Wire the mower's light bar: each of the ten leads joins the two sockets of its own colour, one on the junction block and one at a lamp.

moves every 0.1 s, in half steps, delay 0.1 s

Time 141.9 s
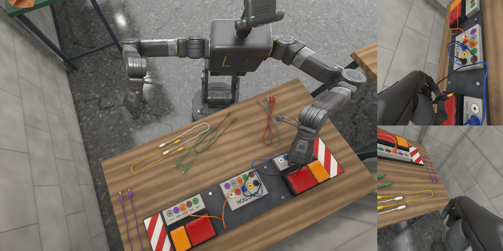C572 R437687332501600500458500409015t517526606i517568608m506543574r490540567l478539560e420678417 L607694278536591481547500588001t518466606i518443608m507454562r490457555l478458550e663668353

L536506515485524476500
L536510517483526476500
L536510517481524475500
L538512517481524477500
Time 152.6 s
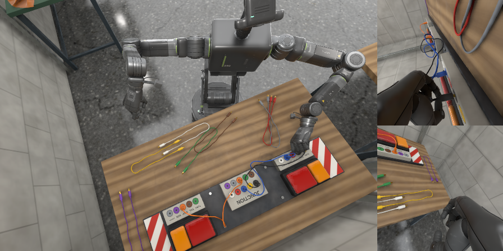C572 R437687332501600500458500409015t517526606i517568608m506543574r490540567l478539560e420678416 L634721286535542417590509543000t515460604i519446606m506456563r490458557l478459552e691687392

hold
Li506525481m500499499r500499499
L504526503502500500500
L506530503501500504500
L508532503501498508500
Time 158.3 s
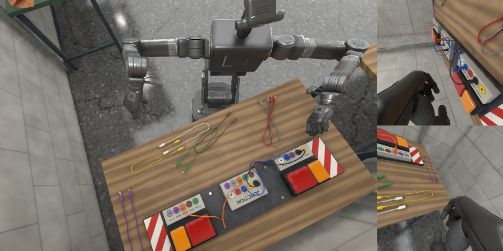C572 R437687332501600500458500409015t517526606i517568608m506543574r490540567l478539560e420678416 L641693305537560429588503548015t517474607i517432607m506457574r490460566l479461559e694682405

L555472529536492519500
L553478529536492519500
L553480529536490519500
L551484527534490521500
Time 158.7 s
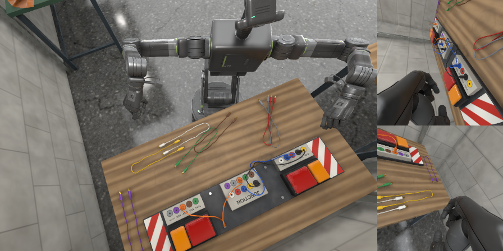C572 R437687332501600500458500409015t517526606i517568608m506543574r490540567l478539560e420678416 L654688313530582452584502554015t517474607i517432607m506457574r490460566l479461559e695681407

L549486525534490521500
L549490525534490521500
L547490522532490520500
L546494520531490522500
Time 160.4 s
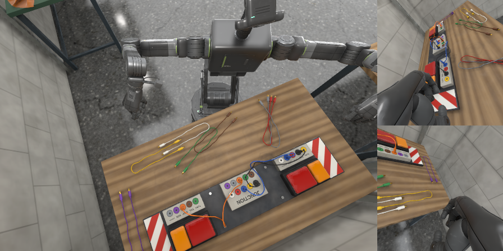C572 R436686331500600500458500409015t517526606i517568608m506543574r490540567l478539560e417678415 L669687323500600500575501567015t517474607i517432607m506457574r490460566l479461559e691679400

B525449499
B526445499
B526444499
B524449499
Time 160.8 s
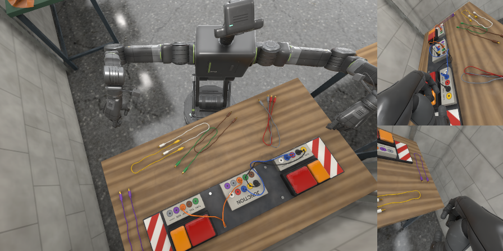C572 R413687322501600500458500409015t517526606i517568608m506543574r490540567l478539560e397678407 L646686313500600500575500566015t517474607i517432607m506457574r490460566l479461559e670679391

R504496503 B521456499
B516467500
B510479500
hold
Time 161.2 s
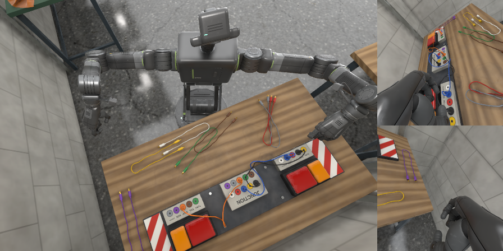C572 R392688313501600500458501409015t517526606i517568608m506543574r490540567l478539560e375678398 L625686303501600500575499566015t517474607i517432607m506457574r490460566l479461559e649679382

hold
hold
hold
hold
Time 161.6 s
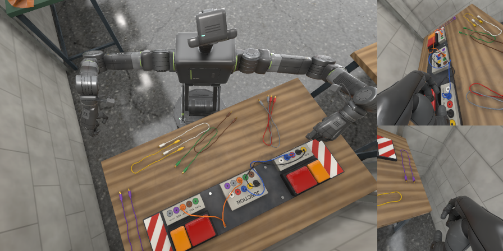C572 R393686313500600500458500409015t517526606i517568608m506543574r490540567l478539560e375678398 L627687304500600500575500566015t517474607i517432607m506457574r490460566l479461559e649679382

hold
hold
hold
hold
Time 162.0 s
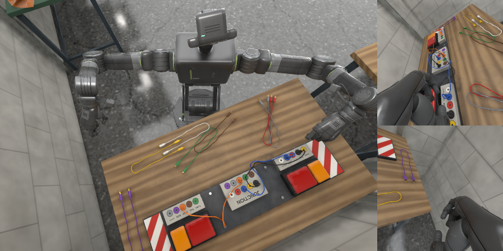C572 R392687313501600500458500409015t517526606i517568608m506543574r490540567l478539560e375678398 L625686303500600500575500566015t517474607i517432607m506457574r490460566l479461559e649679381

R528496500497486496500
R555496495495474489500
R577500494496466485500
R586504493496464483500
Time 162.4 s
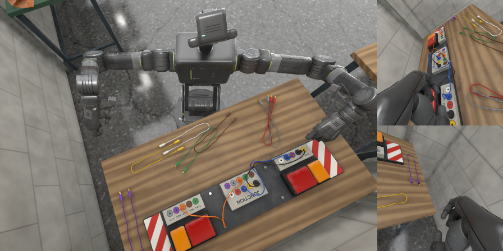C572 R400686312505600498468500405015t517526606i517568608m506543574r490540567l478539560e375678398 L625686303500600500575500566015t517474607i517432607m506457574r490460566l479461559e649679381

R594510492496464483500
R598514491496464483500
R602518491498464484500
R604524490500464484500
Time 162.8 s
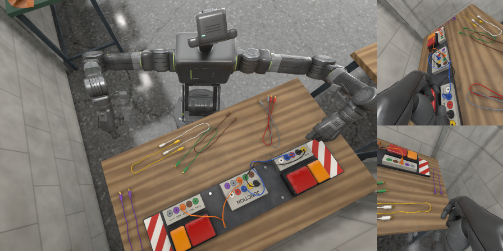C572 R417689311515599499491500400015t517526606i517568608m506543574r490540567l478539560e376677396 L626686303500600500575500566015t517474607i517432607m506457574r490460566l479461559e649679382

R604530490500464484500
R602536489500466484500e508482467
R600544489502468484500e509478463
R596550491502470486500
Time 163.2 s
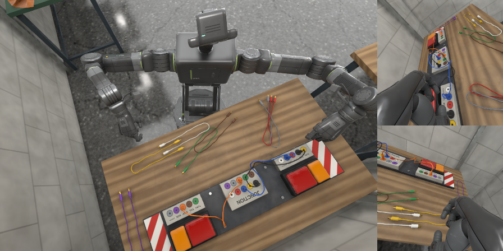C572 R442696309527596505519500402015t517526606i517568608m506543574r490540567l478539560e377673388 L626686303500600500575500566015t517474607i517432607m506457574r490460566l479461559e649679382

R592560490504470486500
R588570491504472486500
R576580492504478488500
R566590493501482492500
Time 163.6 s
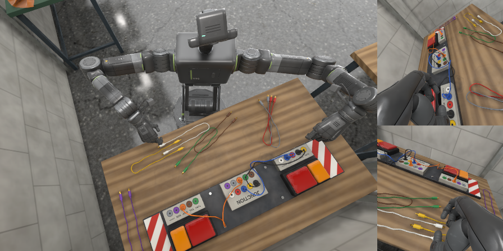C572 R461709308533593515539501408015t517526606i517568608m506543574r490540567l478539560e380672377 L626687303500600500575500566015t517474607i517432607m506457574r490460566l479461559e649679381

R549594494501490496500
R534596499500496498500e513512463
R520588501
R510572501
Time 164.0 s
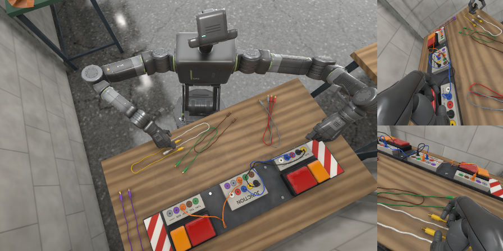C572 R471726307534592518545501411015t517526606i517568608m506543574r490540567l478539560e382674370 L626687303500600500575500566015t517474607i517432607m506457574r490460566l479461559e649679382

R502544502
hold
hold
hold
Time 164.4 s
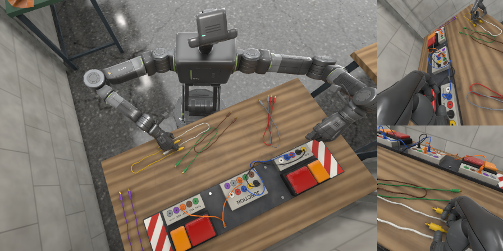C572 R472736307535592518545500411015t517526606i517568608m506543574r490540567l478539560e383677367 L626687303500600500575500566015t517474607i517432607m506457574r490460566l479461559e649679382

hold
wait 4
R500512500
R504526501500498500500
R504532503
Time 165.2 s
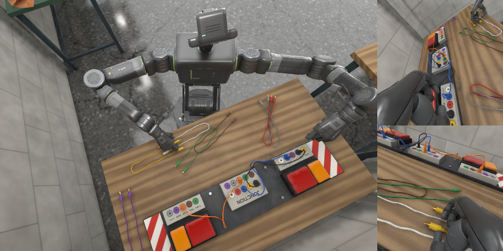C572 R472739307535592518545500411015t517526606i517568608m506543574r490540567l478539560e383678366 L626687303500600500575500566015t517474607i517432607m506457574r490460566l479461559e649679382

R500526502
R498518502
R498512502
R500506502
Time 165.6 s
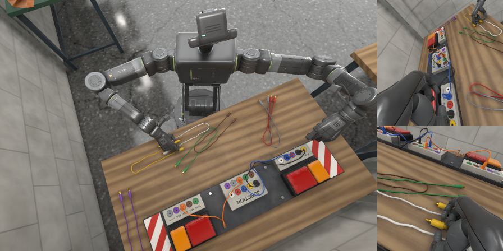C572 R472743307535592518546500411015t518526606i517568608m506543574r490540567l478539560e384679366 L626687303500600500575500566015t517474607i517432607m506457574r490460566l479461559e649679382

hold
Rt499500501
hold
hold
Rt500504501i500495500
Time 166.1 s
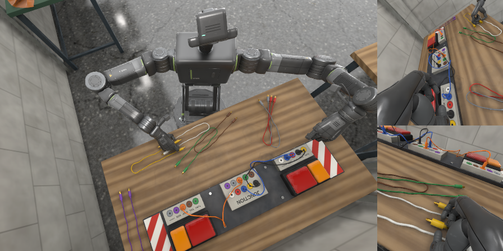C572 R473743307535592518545500411015t517526606i517568608m506543574r490540567l478539560e384679365 L626687303500600500575500566015t517474607i517432607m506457574r490460566l479461559e649679382

hold
Rt500502501
Rt500499500i501495500
Ri500495500
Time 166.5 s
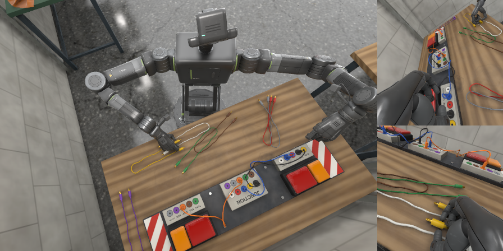C572 R472743307534592518545500411011t518527606i518564608m506543574r490540567l478539560e384679365 L626687304500600500575500566015t517474607i517432607m506457574r490460566l479461559e649679382

hold
Rt499499501i500495500
Ri500495500
Ri500495500
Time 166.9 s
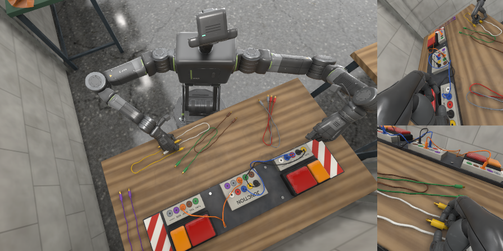C572 R473743306534592518546500411010t518526606i518559608m506543574r490540567l478539560e384679365 L626687303500600500575500566015t517474607i517432607m506457574r490460566l479461559e649679382

Ri501495500
Ri501495500
Ri501495500
Ri500495499
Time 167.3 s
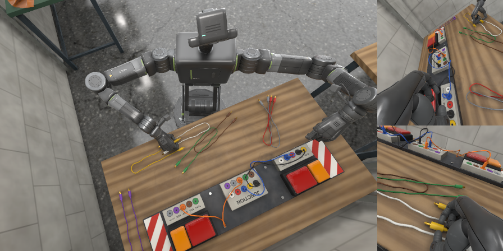C572 R473743306534592518545500411007t518526606i519553608m506543574r490540567l478539560e384679365 L626687303500600500575500566015t517474607i517432607m506457574r490460566l479461559e649679382

Ri500499500
Rt501511497i502490493m500500498r500500498l500500499
Rt502522491i505481485m500500497r500500497l501500497
Rt503530484i506476477m500500497r500500497
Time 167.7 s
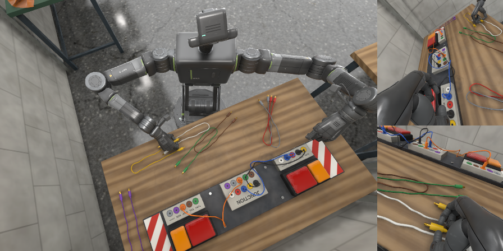C572 R473743307534592518546500411005t518528606i519551608m507543573r490540566l478539559e384679365 L626687303500600500575500566015t517474607i517432607m506457574r490460566l479461559e649679382

Rt503529482i507474475m500500497r500500497l501501497
Rt503529480i508473473m500500497r500500497
Rt503528480i508471472m500500497r500500497l500500498
Rm500500497r500500497l500500498
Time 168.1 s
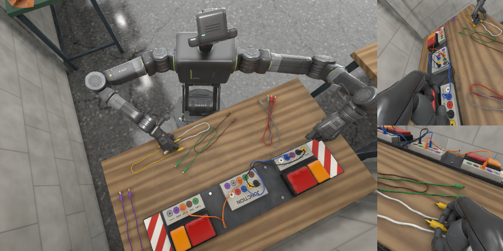C572 R472742307534592518546500411001t519533607i518555610m507543569r490540562l479540556e384679366 L626686304500600500575500566015t517474607i517432607m506457574r490460566l479461559e649679382

hold
Rt502527479i508469471m500500497r500501497l500501498
hold
R498502500m500500497r500501498l500501498
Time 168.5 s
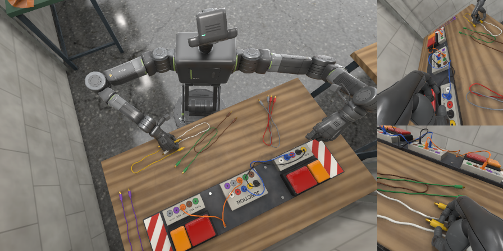C572 R473742307535592518545500411000t519534607i518555610m507544566r490540559l479541553e384679366 L626686304500600500575500566015t517474607i517432607m506457574r490460566l479461559e649679382

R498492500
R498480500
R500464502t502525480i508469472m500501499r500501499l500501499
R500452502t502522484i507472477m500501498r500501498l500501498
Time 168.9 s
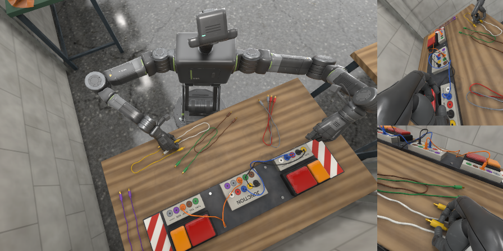C572 R473741306534592518545501411000t519534607i518555610m507543564r490541557l478541552e383679366 L626687303500600500575500566015t517474607i517432607m506457574r490460566l479461559e649679382

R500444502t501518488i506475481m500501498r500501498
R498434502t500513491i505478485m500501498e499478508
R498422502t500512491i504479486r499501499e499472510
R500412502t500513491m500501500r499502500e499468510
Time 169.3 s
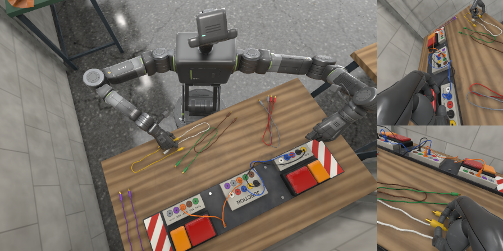C572 R473730307534592518545500411001t519533608i518555610m507545562r490542555l478542550e383675368 L626687303500600500575500566015t517474607i517432607m506457574r490460566l479461559e649679381

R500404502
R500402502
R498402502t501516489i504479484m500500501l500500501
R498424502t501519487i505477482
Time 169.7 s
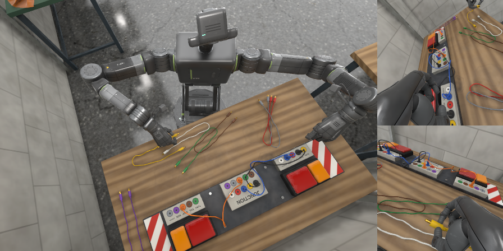C572 R473708307534592518545500411002t519533608i519554610m507546562r490544555l478542550e383668369 L626687303500600500575500566015t517474607i517432607m506457574r490460566l479461559e649679382

R500462502t502522485i506475479
Rt502524482i506473476
Rt503527479i508471473
Rt503529477i508470470
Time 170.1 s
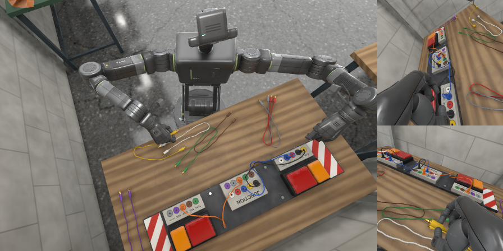C572 R473701307534592518546500411002t519533608i518554610m507546562r490544556l478542551e384667369 L626687303500600500575500566015t517474607i517432607m506457574r490460566l479461559e649679382

hold
R498498502
Rt503527478 B500500501
B501500509
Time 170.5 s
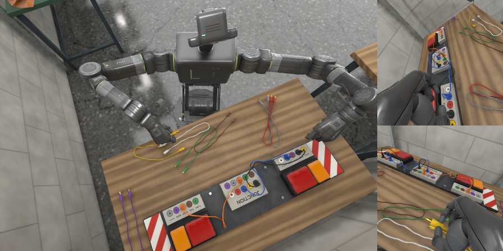C572 R473701307534592518546501411001t519534607i518555610m507546562r490544556l478542551e384667369 L626687303500600500575500566015t517474607i517432607m506457574r490460566l479461559e649679382

B502500524
B502500541
B503500554
B504501564
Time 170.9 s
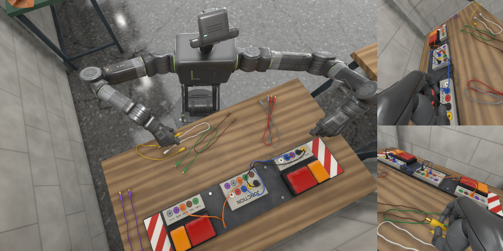C572 R481701303533592521553500415001t520534607i518555610m507546562r490544556l478542551e389667355 L634687312500600500569500572015t517474607i517432607m506457574r490460566l479461559e651679395

Rt501523482i507471475 B504501571
Rt500519486i506474479m500500498r500501498l500500499 B504501572
Rt500515489i505477483 B504500571
Rt500512491i505479486m500500499r500500499 B504500565
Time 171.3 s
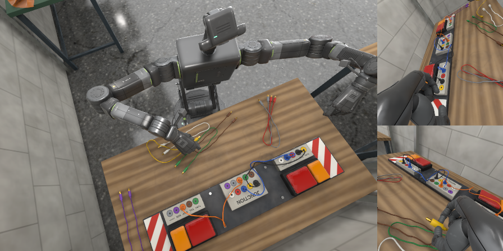C572 R505701297528592527569501428001t519534608i518555610m507546561r490544555l477542550e404667328 L653687338500600500553500585015t517474607i517432607m506457574r490460566l479461559e653679423

Rt500513491m500500501 B504500556
B503500543
B502500528
Ri504481486r500500501l501500501 B500500512
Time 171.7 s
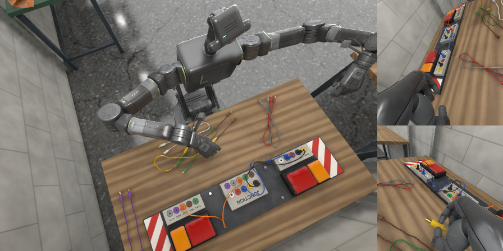C572 R523701296523592531579501439002t519533608i518554610m507546562r490544554l477542549e417667313 L663687358500600500540500592015t517474607i517432607m506457574r490460566l479461559e650679440

hold
hold
hold
hold
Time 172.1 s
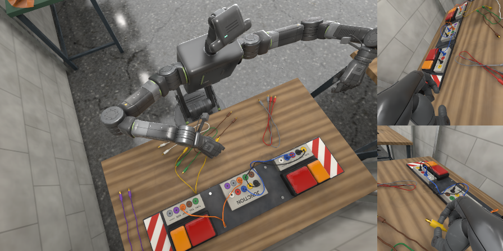C572 R524701296523592531580500440002t519533608i519554610m507546562r490544555l478542550e417667313 L663687360500600500539500592015t517474607i517432607m506457574r490460566l479461559e650679440

hold
hold
R510478489493500505500
R519460476484500512500
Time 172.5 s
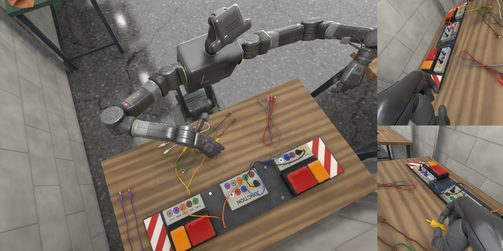C572 R524701296523592531580500440002t519533608i519554610m507546562r490544556l478542550e417667313 L663687360500600500539500592015t517474607i517432607m506457574r490460566l479461559e650679440

R528460469478502517500t500516489i504480485m500499501
R533474466471502520500t500515490i504481486
R533484466469502524500
R533486466469502524500t501516489i505480485
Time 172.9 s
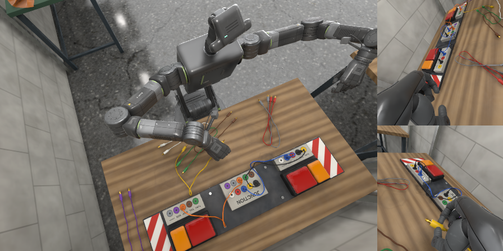C572 R530695288511598514579500439002t519533608i519554610m507545563r490544556l478542550e430657308 L663687360500600500539500592015t517474607i517432607m506457574r490460566l479461559e650679440

R533490464469502524500e568450487
R533494462469502524500t501517488i505478484
R535496462469502524500t501520486i506476481
R535498464469502524500t501523483i506474478
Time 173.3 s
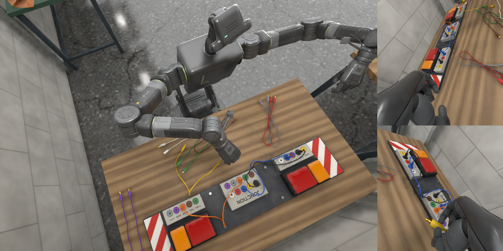C572 R536693281495600495578501438002t519533608i518554610m507545563r490544556l478542550e440649306 L663687360500600500539500592015t517474607i517432607m506457574r490460566l479461559e650679440

R533500462469502524500t502525481i507472475
R533502462469502524500t502528478i508471472
R533506462469502524500t503529477i508470470
R535506462469500524500
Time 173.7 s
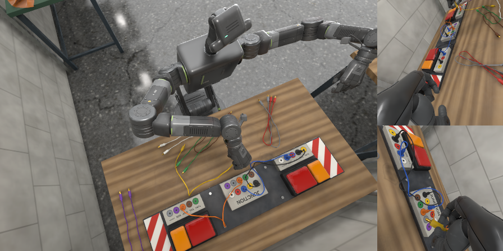C572 R544694271476593471577501437001t519533608i518555610m507545563r490544556l478542550e459642304 L663687360500600500539500592015t517474607i517432607m506457574r490460566l479461559e650679440

R535510462469500524500t503528477
R533512462471502524500
R533516462471502524500e584492509
R533520462469502524500e586500509
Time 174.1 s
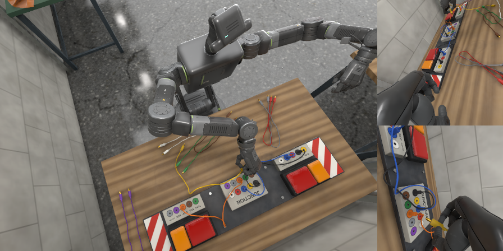C572 R550695263462581455577500436001t519534608i518555610m507545563r490544556l478542550e472641305 L663687360500600500539500592015t517474607i517432607m506457574r490460566l479461559e650679440

R533522464469500524500
R531526464470500526500e579534498
R531530462470502526500e575550494
R529538464471502524500e577556496
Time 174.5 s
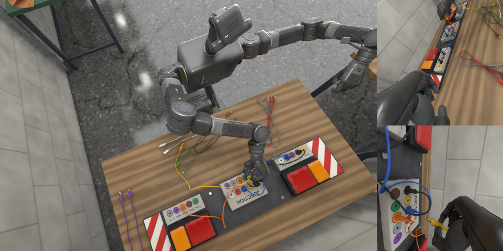C572 R557699254449561440576500435001t519534608i518555610m507545563r490544556l478542550e488643306 L663687360500600500539500592015t517474607i517432607m506457574r490460566l479461559e650679440

R529546465471500522500e567564495
R524554471475500521500t502524480i508470473e565572497
R517558478484500514500t502527478i508468470e547562498
R508552487493500505500t502525480i508469472
